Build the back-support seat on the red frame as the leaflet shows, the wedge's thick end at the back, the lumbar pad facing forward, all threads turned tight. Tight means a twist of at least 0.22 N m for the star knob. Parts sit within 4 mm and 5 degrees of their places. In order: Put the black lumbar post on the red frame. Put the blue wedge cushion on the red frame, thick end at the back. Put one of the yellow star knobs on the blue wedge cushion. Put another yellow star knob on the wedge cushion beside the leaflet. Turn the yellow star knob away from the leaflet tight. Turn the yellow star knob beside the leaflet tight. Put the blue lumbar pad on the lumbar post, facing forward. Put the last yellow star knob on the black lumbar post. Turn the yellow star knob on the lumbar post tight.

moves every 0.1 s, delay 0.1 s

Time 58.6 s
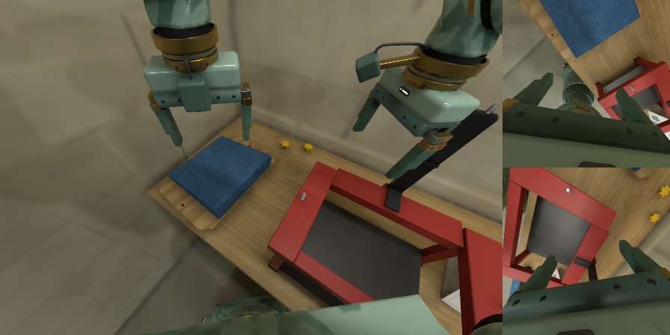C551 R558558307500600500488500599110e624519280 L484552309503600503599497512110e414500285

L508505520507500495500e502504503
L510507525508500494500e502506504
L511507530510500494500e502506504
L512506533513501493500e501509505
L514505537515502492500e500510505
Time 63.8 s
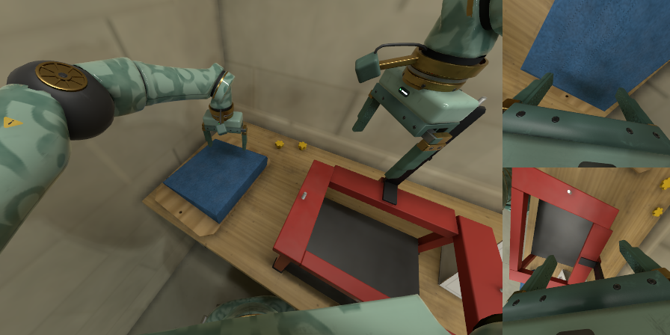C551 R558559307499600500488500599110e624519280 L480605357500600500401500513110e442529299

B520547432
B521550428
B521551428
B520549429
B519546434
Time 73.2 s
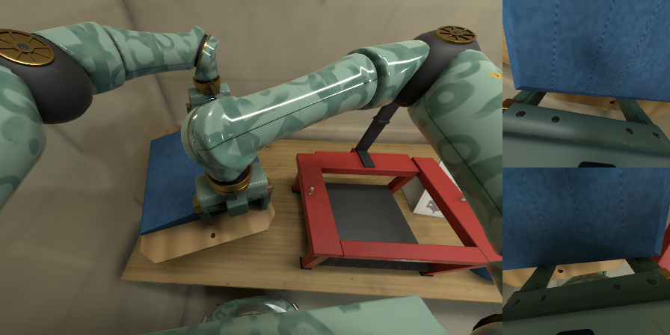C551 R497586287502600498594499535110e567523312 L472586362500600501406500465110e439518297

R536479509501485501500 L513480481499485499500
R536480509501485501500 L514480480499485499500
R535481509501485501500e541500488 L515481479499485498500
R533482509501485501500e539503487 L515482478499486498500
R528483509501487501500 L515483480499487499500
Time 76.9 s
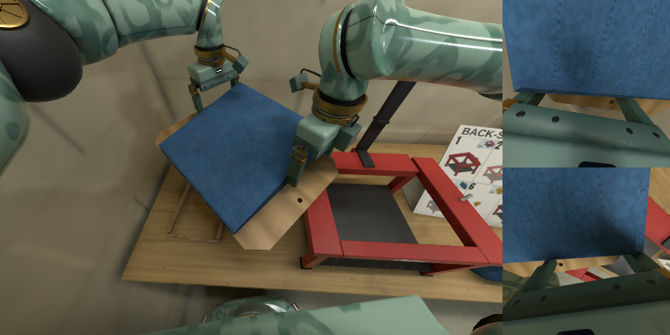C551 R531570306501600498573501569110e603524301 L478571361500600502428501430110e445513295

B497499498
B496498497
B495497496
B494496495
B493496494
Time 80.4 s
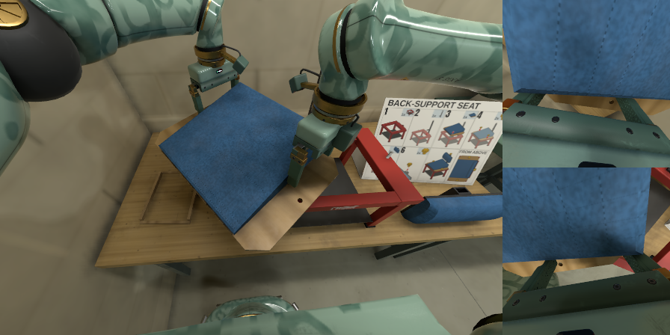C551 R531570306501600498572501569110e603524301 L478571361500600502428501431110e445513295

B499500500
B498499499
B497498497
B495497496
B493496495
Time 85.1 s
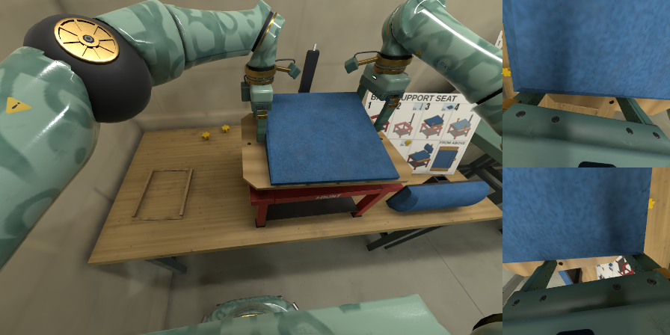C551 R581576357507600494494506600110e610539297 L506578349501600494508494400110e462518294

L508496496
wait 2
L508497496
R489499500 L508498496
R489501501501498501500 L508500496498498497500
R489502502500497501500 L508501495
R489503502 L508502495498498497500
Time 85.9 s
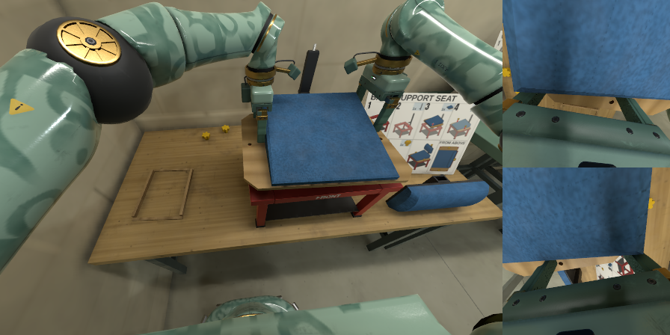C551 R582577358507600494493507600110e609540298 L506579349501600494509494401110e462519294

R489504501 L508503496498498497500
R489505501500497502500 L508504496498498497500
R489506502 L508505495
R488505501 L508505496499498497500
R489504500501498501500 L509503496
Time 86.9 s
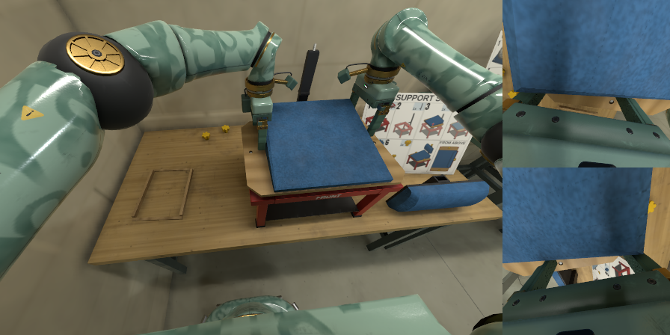C551 R581582360508599494490507599110e607544299 L506585349502600494512494401110e461522295

hold
hold
R489498498 L509497496
R489499498 L509498496
R489501498 L508500496
R489503498 L508501496
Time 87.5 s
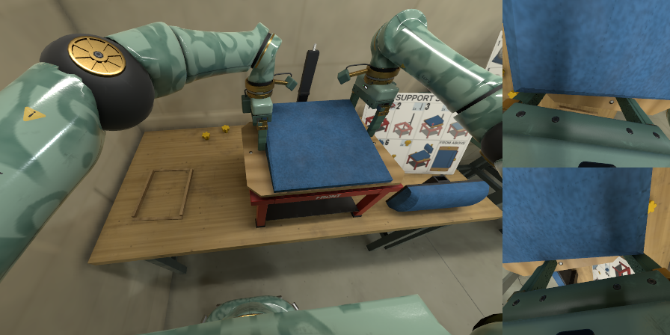C551 R581583360508599494490507599110e607544299 L506585349502600494512494401110e461522295

R489503498 L509502496
R489503498 L509502497
R489503498 L509502497
R489503498 L509501496
R489502498 L509500496
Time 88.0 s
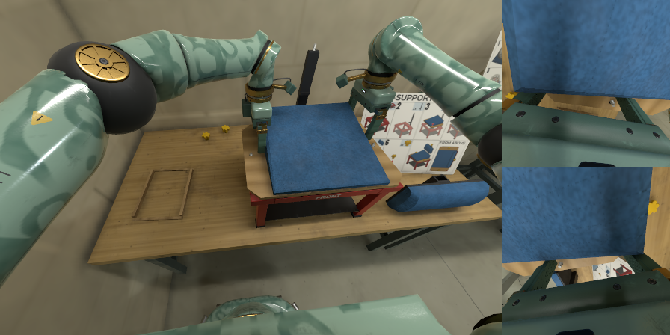C551 R581586360508599494491507599110e607546298 L506589349502600494512494401110e461524296

R489501498500499502500 L508499496
hold
L509498497
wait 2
R492499499 L506498497
R495499500 L503498496
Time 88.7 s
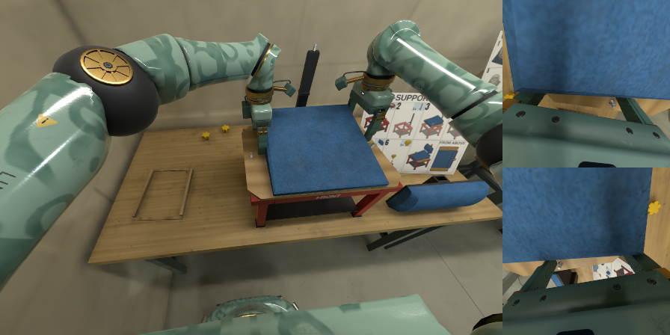C551 R581587360508599494490507599110e607546298 L506589349502600493512493401110e460524296

R499499500 L499498495
R503498500 L495498495
R505495500 L494495498
R503490500 L497490499
R502483500 L499483499
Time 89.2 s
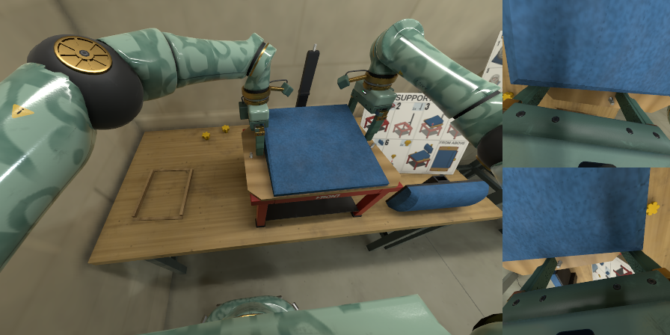C551 R582585360506600494489507599110e608545298 L505588347504600493512492401110e456521296

R502477500 L499477499
R501470499 L498471497
R501465499 L499467494
R501459499e499464500 L500463488
R501456499500500500460e498458498 L501463481499500500460
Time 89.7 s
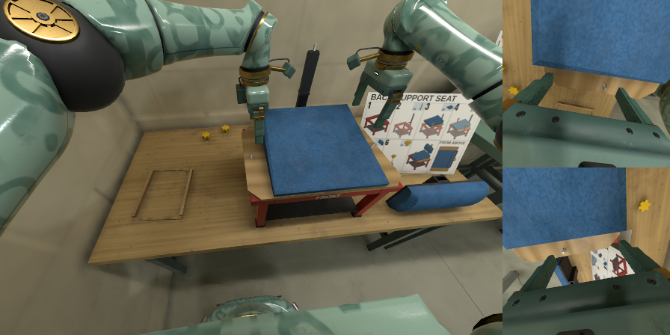C551 R583570360507600494489507599110e607532299 L504573346504600493512492401110e454511294

R501454499500500501460e495461497 L501462473500500500460
R500456499500500501460e491461499 L503461467500500500460
R500461499500500500476 L504460464499500499485
R500471499 L504462463
R499485499e495486498 L504466467
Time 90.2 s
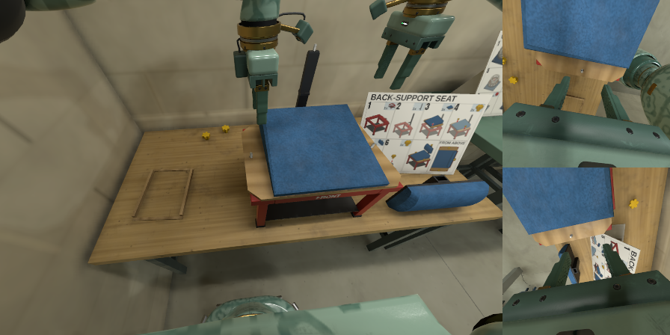C551 R584548360506600494489507599056e603514298 L506552330505600493512492401056e446494287

R500495499e499491497 L504471471
Re500497499 L503479478
L501486486
L500493493
hold
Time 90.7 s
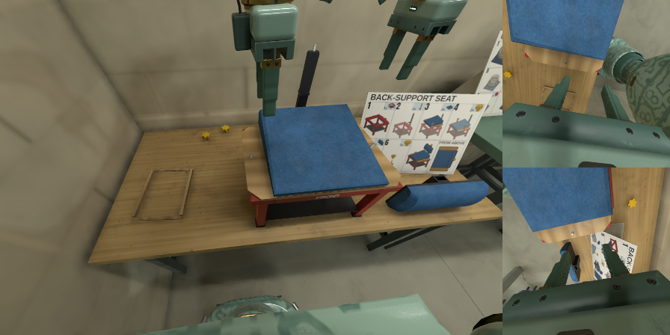C551 R584545360506600494489507599056e603512298 L507540318505600492512492401056e444487282

hold
hold
hold
hold
B501499500
B503495500
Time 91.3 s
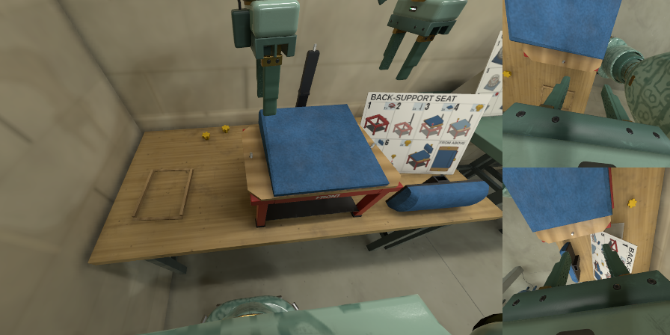C551 R584545360506600494489507599056e603512298 L507540318505600492512491401056e444487282

L501500500 B506490500
B509484500
B512479500
B514475500
B516472499
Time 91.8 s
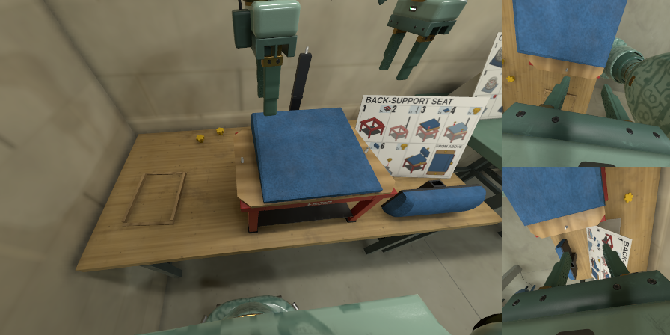C551 R584545360506600494489507599056e603512298 L508540318505600492512491401056e444487282

B519468499
B521465500
B521463500
B522462500
B522462500
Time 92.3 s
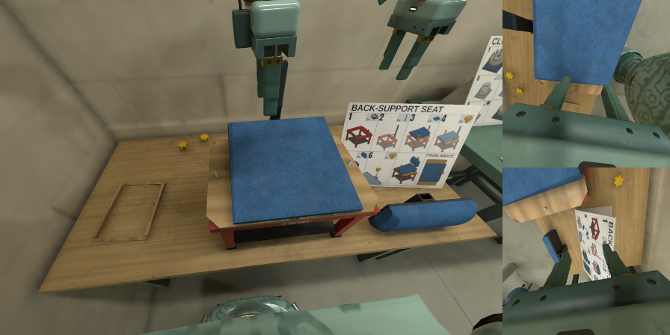C551 R584545360506600494489507599056e603512298 L508540318505600492512491401056e444487282

B521463499
B521464500
B519467500
B517470500
B516473500
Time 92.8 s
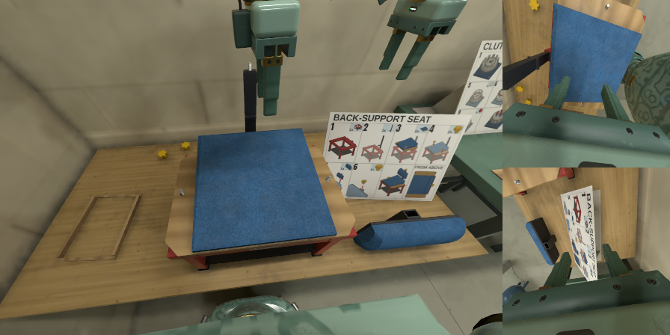C551 R584545360506600494489507599056e603512297 L508540318504600492512491401056e444487282

B513478499
B510482500
B508487500
B504493500
hold
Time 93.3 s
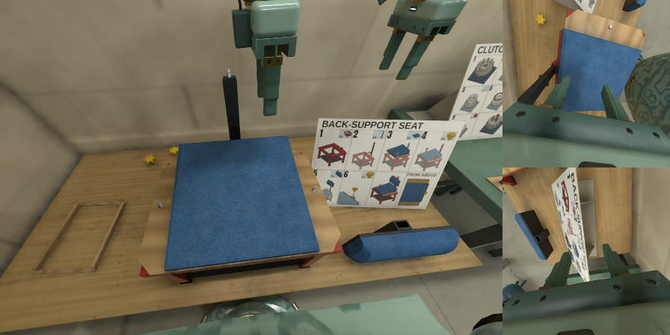C551 R584546360506600494489507599056e602512297 L507540318504600492512491401056e444487281

hold
hold
hold
R493503501500498500500 L492500498
R485507502500496500500 L482499496
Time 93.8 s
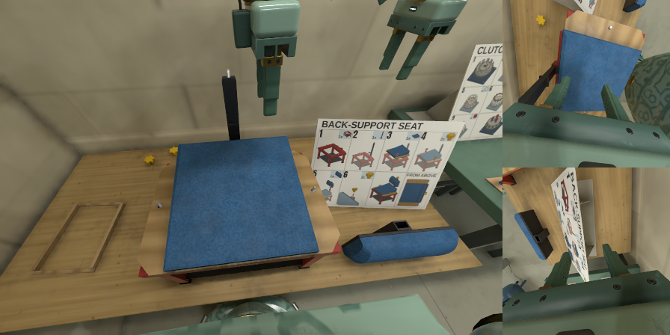C551 R582546360506600494488507599056e602512298 L506540317504600492512491401056e442487281

R476512504501493501500 L472500496
R469518507501490502500 L464502497500502500500
R463523509500487502500 L457506500501504500500
R457527510500486501500 L451511503502507500500
R454528510501485501500 L451517507503511500500
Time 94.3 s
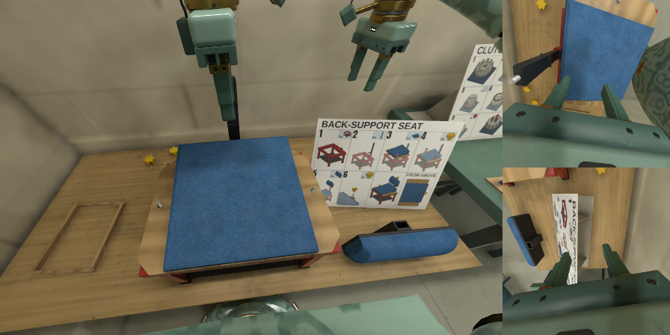C551 R567555364505600495471506595056e597517302 L488542317505600493508493401056e428486279

R455527510501485502500 L454522511504514501500
R456528510501485502500 L457527514506516501500
R457529510502485502500 L459530517506518501500
R461532509502487502500 L461531519506519501500
R467537508501489502500 L463532520507519500500
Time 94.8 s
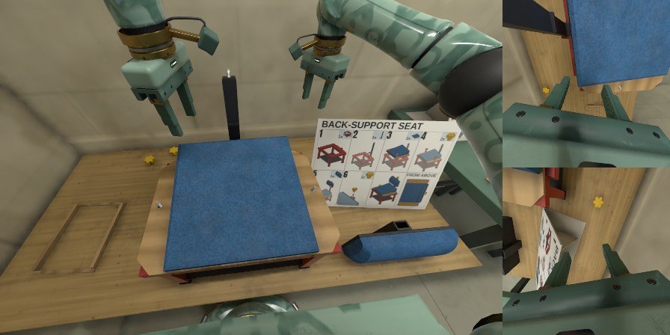C551 R541574369502600498443503582056e581531311 L462559326504600502475503403056e405495276

R475543506501491501500 L464534521508520501500
R482547505501493501500 L464534521508520502500
R488550503501494501500 L465533521507520502500
R491552502501495500500 L465534522507521503500
R492553503501496500500 L465534522508521504500
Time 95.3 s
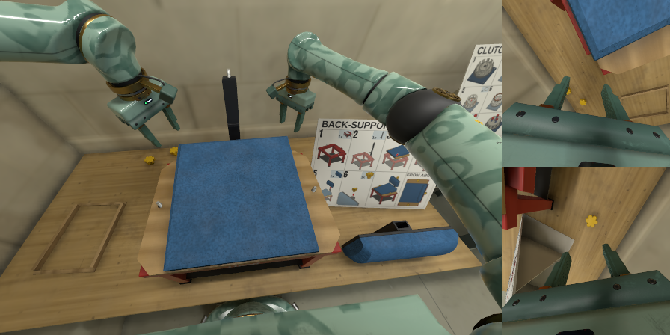C551 R530600371501600499432502574056e572546313 L441578338505599514439514422056e393507275

R492551503501496500500 L465533522508520504500
R494546502501496500500 L464534522508520504500e489519499
R495539501502497501500 L464534522508520505500
R497528501 L465533522508520506500
R498517501501499500500e490504498 L465533522508520506500
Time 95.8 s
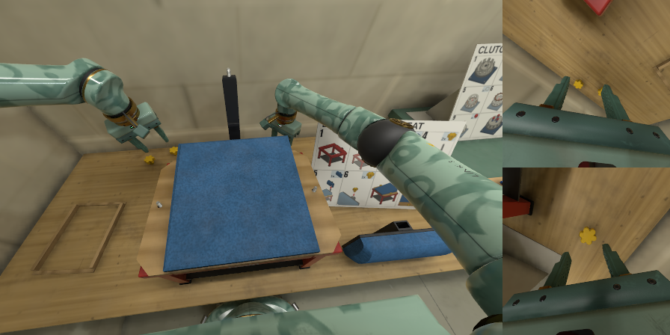C551 R527623372500600500428500569056e564558311 L422597349504596526413516454056e388519275

R499507500 L465533522508519506500
R500501500 L464534522508519507500
L465534523508519507500
L465532523508519508500
L468529520508517507500
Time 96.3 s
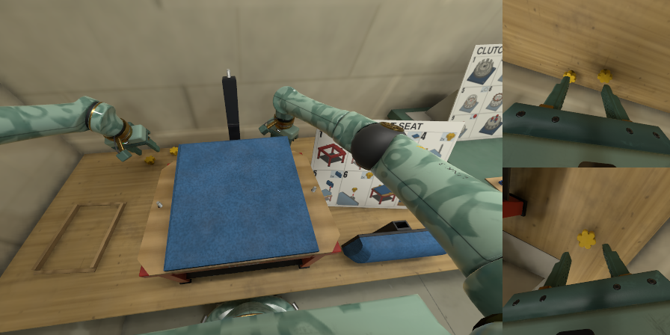C551 R526626373500600500427500569056e563558311 L402616362504593537401508491056e387534277

L473525517507515506500
L480517513505510505500
L488510509504506504500
L495504505
L499501502501501500500
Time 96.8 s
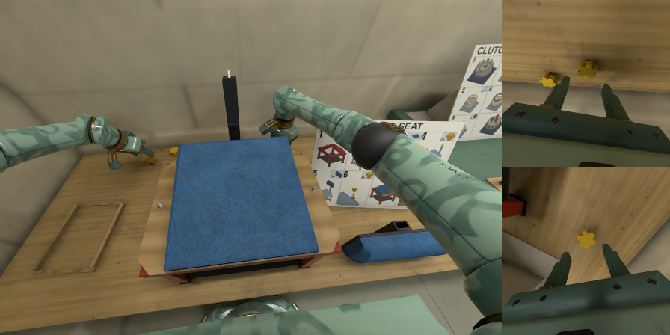C551 R526626373500600500428500569056e563558311 L393626368504590543400500509056e389544278

hold
hold
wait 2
L501498500
hold
L501498499
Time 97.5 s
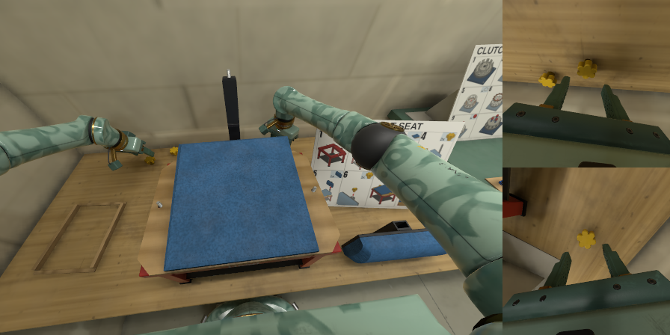C551 R526626373500600500428500569056e563558311 L393625368505590544400500510056e389545278

hold
hold
hold
R499503499 L500503500
R498508498 L500507501500499500500
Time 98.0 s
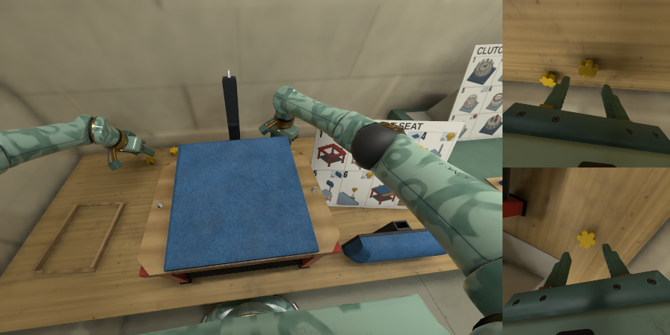C551 R526626373500600500427500569056e562558311 L393626368505590544400500510056e389545279

R497514498 L501512501
R497518498500501500500 L501516501
R497519498 L500517501500499500500
R497517498 L500516500
R499513498500500500500 L500512500
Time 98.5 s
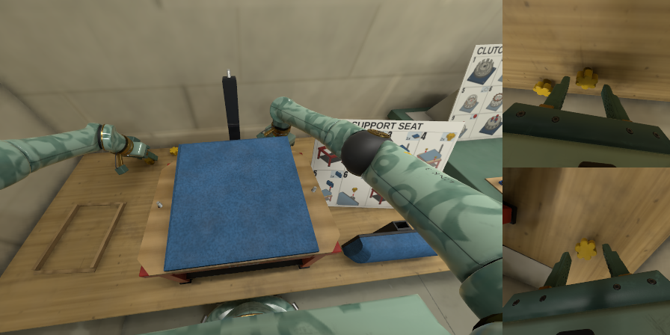C551 R524636372500600500428500570056e557562309 L393634369504590543400501508056e393551280

R499507499 L500507500
R501503500
hold
hold
R500499500500500500460 L500499499500500501460
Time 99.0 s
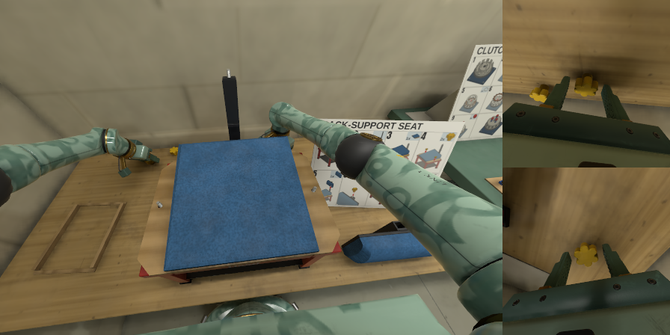C551 R524638371500600500428500570056e556563309 L393636369504590543400500508056e394553281

R500499500500500500460 L500499500500500501460
R500499499500500500460 L500499500500500500460
R500499499 L500500499500500500490
L500499499501500500490
L500499499500500500490
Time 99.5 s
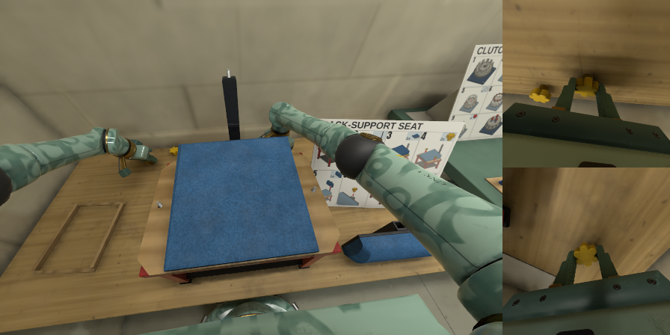C551 R524638371500600500428500570035e556563309 L393636369503590544400500508035e393552281

L500499500500500500500
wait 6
L500500499
hold
hold
R500495500 L500496499
R500490499500499500500 L501491498500499500500
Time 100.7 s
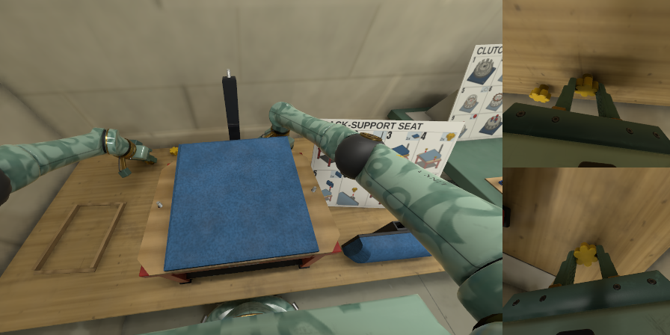C551 R524637371500600500428500570035e556563309 L393636369503590544400500508035e393552280

R501481497500497500500 L504482494500498499500
R502472495500494501500 L508475490499497499500
R502463491500490501500 L513468483498494499500
R503456488500487500500e530482504 L517465477497491499500
R503451486499483500500e527477503 L520463472497489499500e484468484
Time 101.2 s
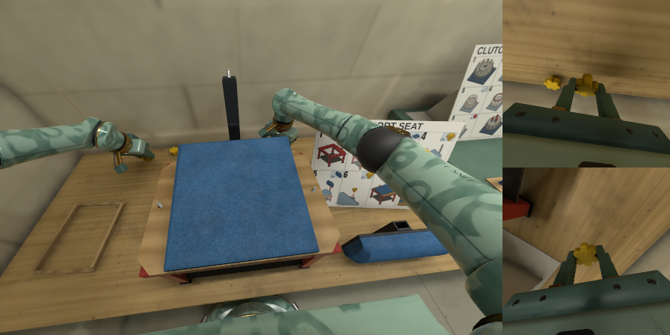C551 R525620368499600501419499558035e570557311 L398622362500591542400501499035e386537276

R503448484499481500500 L522463469496487498500e484476482
R503447484499481500500 L524464467497485498500e486480482
R504447483499480500500 L525466466497483499500
R504447483499480500500 L526468465496480499500
R503447483499480500500 L527470464496478499500
